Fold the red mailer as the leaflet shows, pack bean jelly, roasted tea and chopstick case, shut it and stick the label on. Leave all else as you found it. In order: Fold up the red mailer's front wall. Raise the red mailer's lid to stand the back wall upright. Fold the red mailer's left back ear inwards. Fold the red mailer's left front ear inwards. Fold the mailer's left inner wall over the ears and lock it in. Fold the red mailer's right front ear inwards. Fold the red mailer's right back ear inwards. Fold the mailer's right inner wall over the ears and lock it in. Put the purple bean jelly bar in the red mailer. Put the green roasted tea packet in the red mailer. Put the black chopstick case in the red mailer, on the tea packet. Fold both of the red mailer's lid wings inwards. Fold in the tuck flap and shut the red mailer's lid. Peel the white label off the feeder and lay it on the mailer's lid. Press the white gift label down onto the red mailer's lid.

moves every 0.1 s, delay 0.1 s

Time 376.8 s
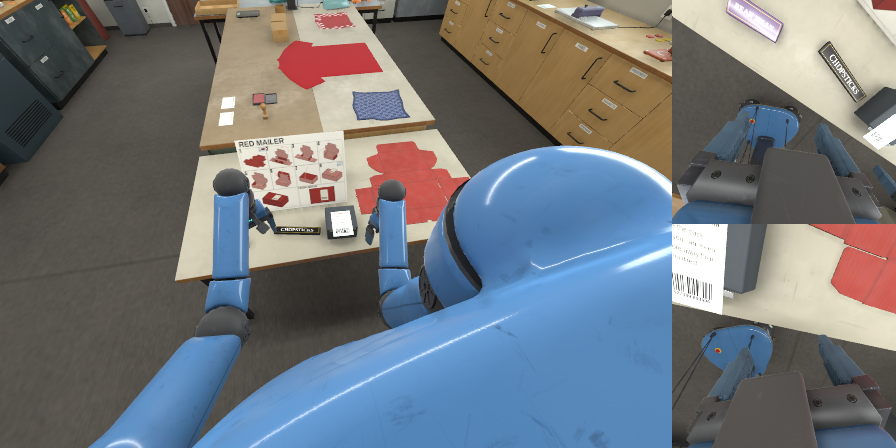C556 R539689368500600500583500556094e537651291 L437662350500600500583500556094e443629274 E466556

hold
B500499499
B501495498
B501489497
B502484495
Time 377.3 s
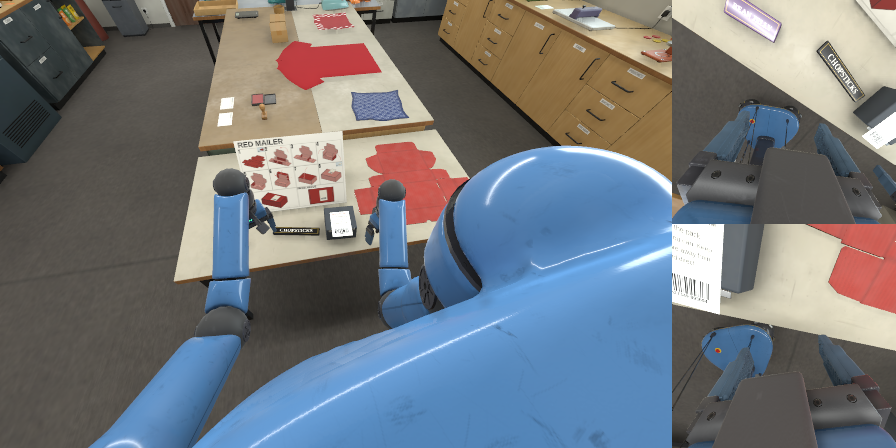C556 R539689368500600500583500556094e538651291 L438662350500600500583500556094e444629275 E466556

B502479493
R502501501 B503474491
B503470489
B504466487
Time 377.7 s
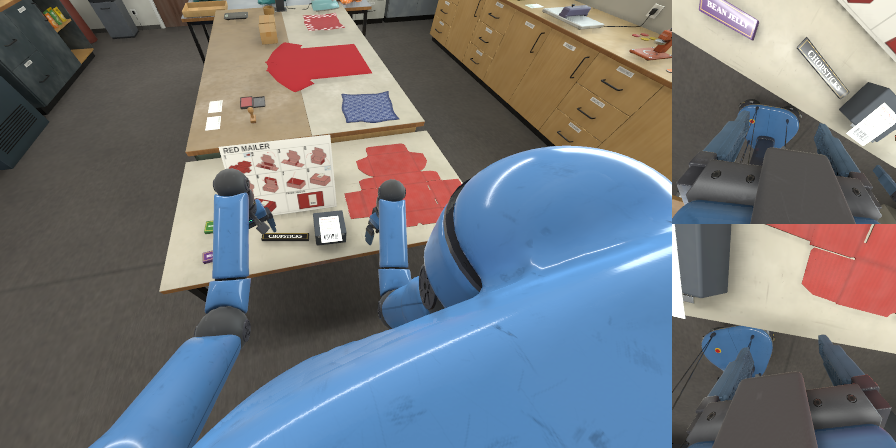C556 R539689368500600500583500556094e537651291 L437662350500600500583500556094e443629274 E466556

B504461486
B504457485
B505454484
B505450483
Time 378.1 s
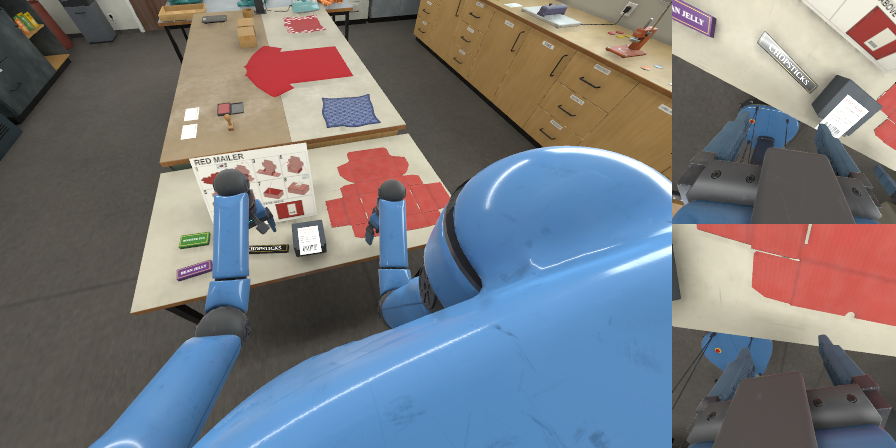C556 R539689368500600500583500556094e537651291 L437662350500600500583500556094e443629274 E466556

B505446481
B505444480
B506443480
B506441479
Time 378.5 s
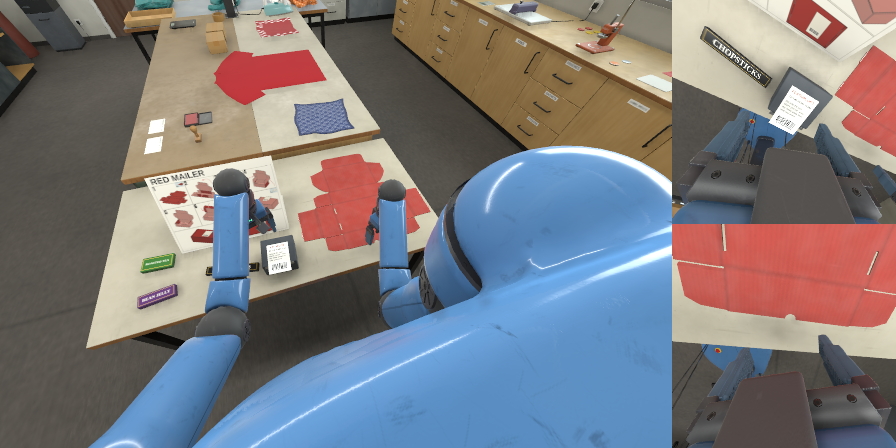C556 R539689368500600500583500556094e537651290 L437662350500600500583500556094e443629274 E466556

B506439478
B506437478
B506437478
B506437478
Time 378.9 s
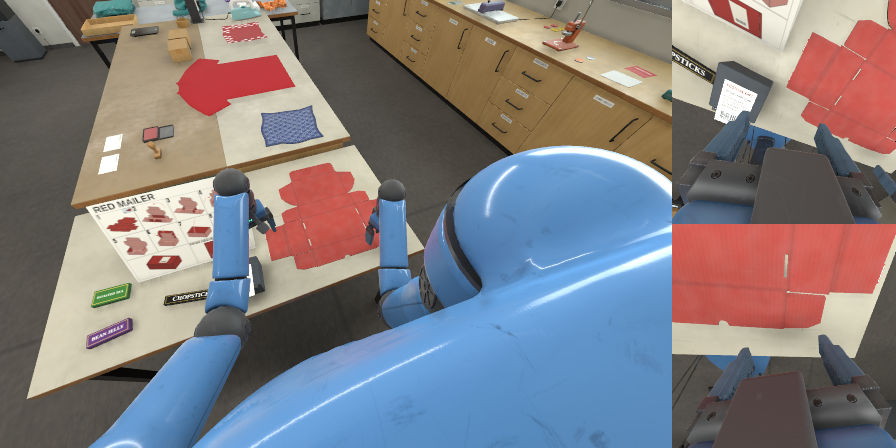C556 R539689368500600500583500556094e537651290 L437662350500600500583500556094e443629274 E466556

B506438478
L500499499 B506439479
B506440479
B506441479
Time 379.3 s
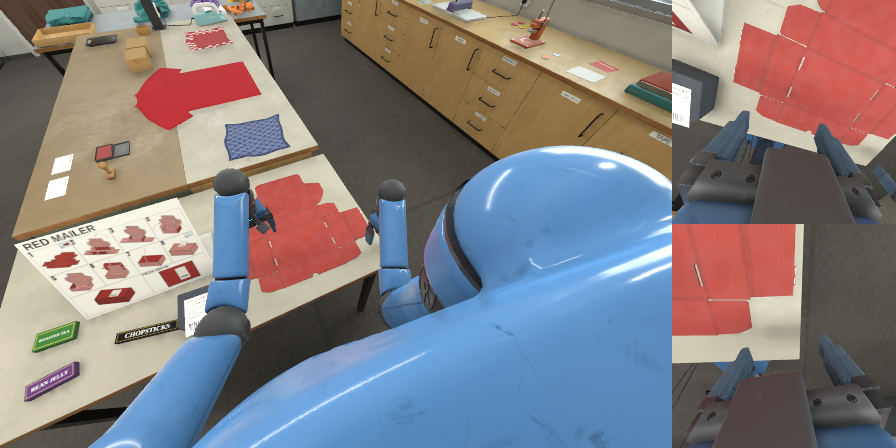C556 R539689368500600500583500556094e537651290 L437662350500600500583500556094e443629274 E466556

B506443480
B505445481
B505448482
B505451483
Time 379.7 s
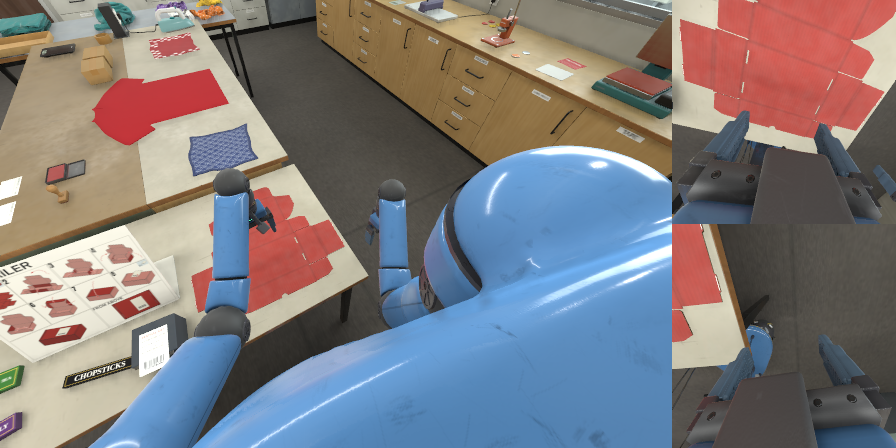C556 R538689367500600500583500556094e536651290 L437662350500600500583500556094e442629274 E466556

B505455484
B504458485
B504463487
B504467488
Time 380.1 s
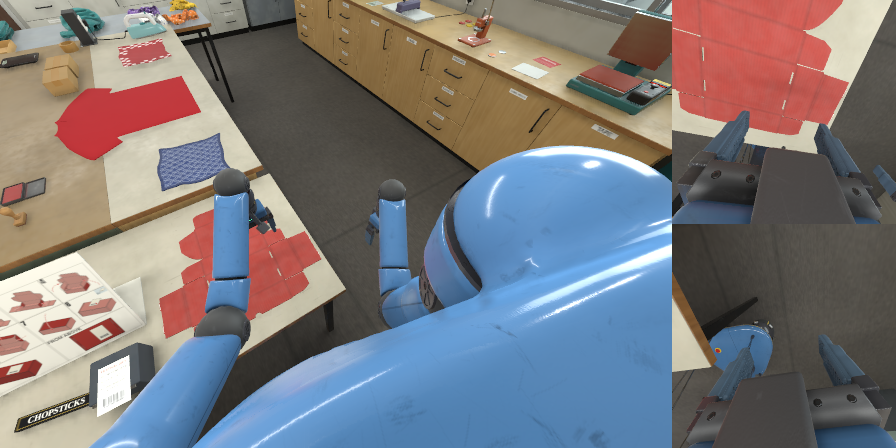C556 R538689368500600500583500556094e536651290 L437662350500600500583500556094e442629274 E466556

B503472490
B502476492
B502481493
B502486495
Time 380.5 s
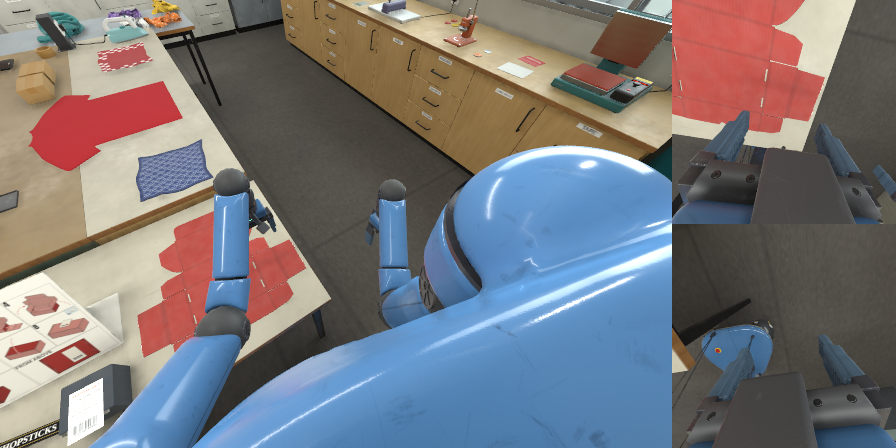C556 R538689368500600500583500556094e536651290 L437662350500600500583500556094e442629274 E466556

B501491497
hold
hold
hold
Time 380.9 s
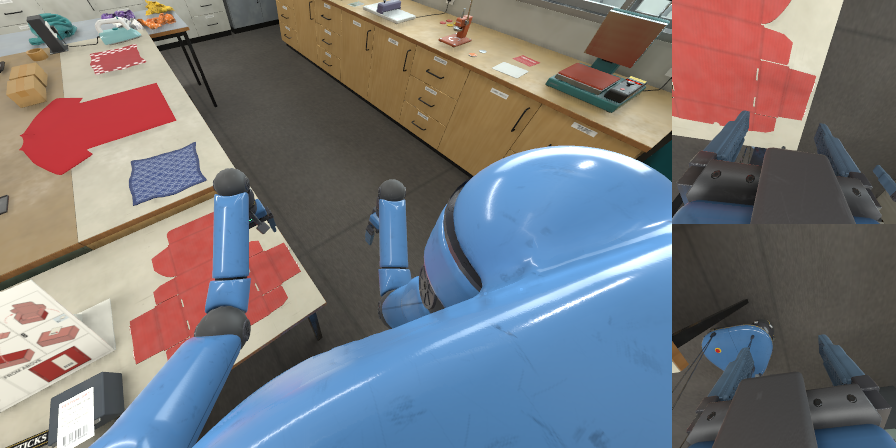C556 R538689368500600500583500556094e536651290 L437662350500600500583500556094e442629274 E466556

hold
hold
hold
hold
